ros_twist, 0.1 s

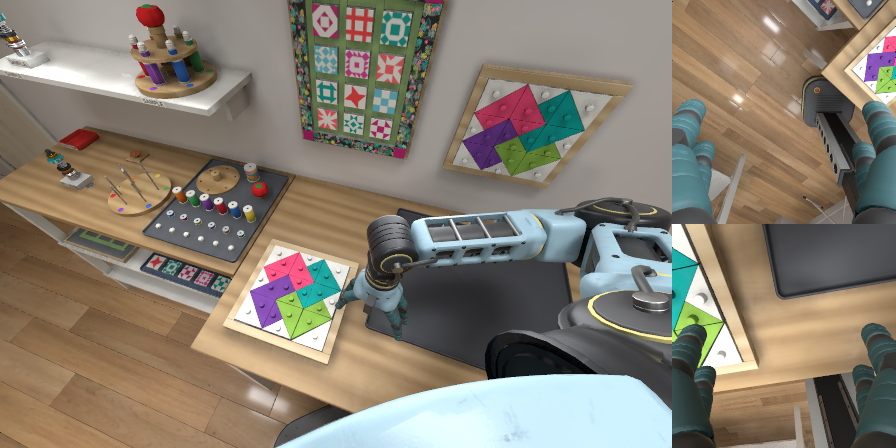R 283 -168 132, -7 7 -100, -77 -64 1, 112, tips 19 -65 132, 19 65 131, -19 66 131, -19 -66 131. L 472 391 553, 0 0 -100, 0 -100 0, 112, tips 19 66 131, 19 -66 131, -19 -66 131, -19 66 131. Base. Head -21 52. Camera 123 -27 685, 57 -22 -79, -36 -93 0

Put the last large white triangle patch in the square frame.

right_twist: {linear: {x: -0.004, y: -0.030, z: -0.001}, angular: {x: 0.00, y: 0.00, z: 0.00}}
right_gripper: {position: 0.112}
right_thumb: {thumb_x: 0.000, thumb_y: 0.000, thumb_z: 0.000}
right_index: {index_x: 0.000, index_y: 0.000, index_z: 0.000}
right_middle: {middle_x: 0.000, middle_y: 0.000, middle_z: 0.000}
right_ring: {ring_x: 0.000, ring_y: 0.000, ring_z: 0.000}
left_twist: {linear: {x: 0.000, y: 0.000, z: 0.000}, angular: {x: 0.00, y: 0.00, z: 0.00}}
left_gripper: {position: 0.112}
left_thumb: {thumb_x: 0.000, thumb_y: 0.000, thumb_z: 0.000}
left_index: {index_x: 0.000, index_y: 0.000, index_z: 0.000}
left_middle: {middle_x: 0.000, middle_y: 0.000, middle_z: 0.000}
left_ring: {ring_x: 0.000, ring_y: 0.000, ring_z: 0.000}
cmd_vel: {linear: {x: 0.000, y: 0.000}, angular: {z: 0.00}}
head: {pan: 0.00, tilt: 0.00}
